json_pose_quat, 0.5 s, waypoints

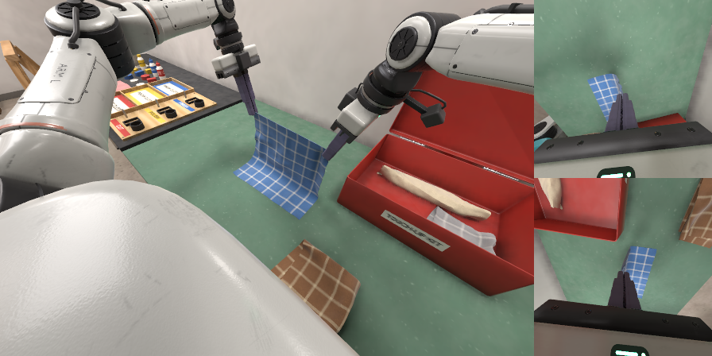R 509 194 985, 11 33 -94, -99 4 -11, 2. L 524 487 996, 9 -28 -96, 99 -5 11, 2. Base. Head 43 46. Camera 129 55 1280, 51 48 -72, 68 -73 0
{"right": {"position": [0.509, 0.194, 0.985], "rotation": [0.159, -0.687, 0.704, 0.080], "gripper": 0.002}, "left": {"position": [0.524, 0.487, 0.996], "rotation": [0.134, 0.721, 0.677, -0.061], "gripper": 0.002}, "base": [0.000, 0.000, 0.000], "head": [0.750, 0.799]}

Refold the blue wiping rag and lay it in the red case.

{"right": {"position": [0.537, 0.192, 0.945], "rotation": [0.170, -0.687, 0.703, 0.069], "gripper": 0.000}, "left": {"position": [0.550, 0.486, 0.955], "rotation": [0.142, 0.722, 0.675, -0.050], "gripper": 0.000}}
